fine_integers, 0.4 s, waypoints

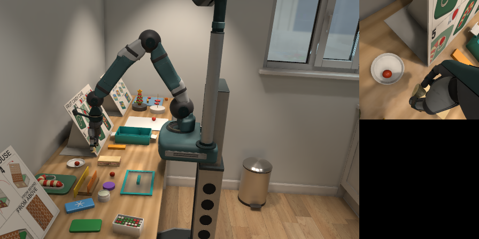R 461 114 952, -6 60 -80, 8 -80 -60, 2, tips 16 43 123, 16 77 108, 6 44 74. Base. Camera 31 1397 1621, 2 -93 -36, -100 -5 6
46086,11422,95242,-24939,-1197,444,235,1645,4308,12311,1607,7731,10809,613,4355,7393,0,0,0

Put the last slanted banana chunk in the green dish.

55958,23853,93813,-24705,-3919,1287,0,1678,4996,12065,1658,7359,10748,611,4354,7382,-7,-1,2
